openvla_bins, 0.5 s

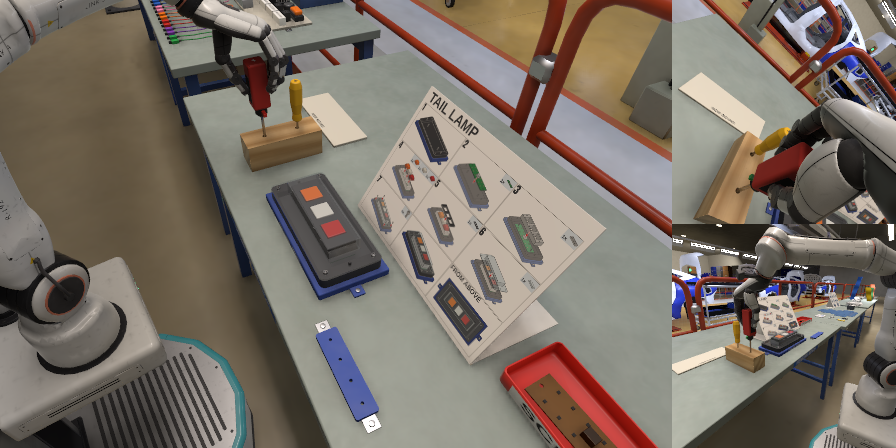R -180 -311 971, 13 78 62, 94 -29 18, 36, tips 19 43 175, 31 98 178, 6 102 179, -18 93 173, -39 96 155. Base. Camera 1533, 0 -70 -72

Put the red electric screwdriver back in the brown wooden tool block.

128 145 145 128 128 128 39 128 128 128 128 128 128 128 128 128 128 128 128 128 128 128 128 128 128
